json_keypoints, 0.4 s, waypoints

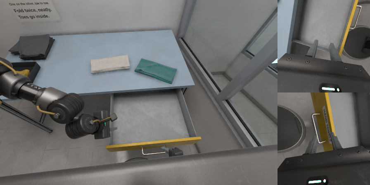R 214 -150 796, 53 37 -77, 83 -2 56, 41. L 355 90 926, 33 -40 -86, -94 -3 -34, 37. Base. Head -6 56. Camera 120 -7 1530, 56 -6 -83, -10 -99 0
{"right": {"points": [150.4, -193.7, 887.9, 188.3, -149.1, 778.8, 238.7, -150.2, 812.9]}, "left": {"points": [315.9, 137.8, 1029.0, 328.2, 89.5, 916.2, 381.8, 91.0, 935.8]}, "base": [0.0, 0.0, 0.000], "head": [-0.104, 0.979]}

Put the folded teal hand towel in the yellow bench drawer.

{"right": {"points": [230.5, -220.0, 932.9, 243.4, -171.0, 819.3, 303.3, -172.1, 844.2]}, "left": {"points": [316.4, 137.7, 1028.9, 328.6, 89.4, 916.1, 382.2, 90.9, 935.7]}}
